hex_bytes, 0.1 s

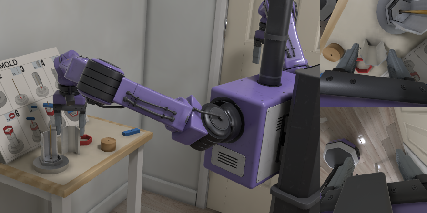R 464 434 1873, 0 100 0, 70 0 71, 94. L -246 563 1296, 1 100 0, -100 1 -1, 62. Base. Camera 648, 2 34 94, 100 -6 0

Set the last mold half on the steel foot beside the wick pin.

800800800800800800000800800800800800800760800800800
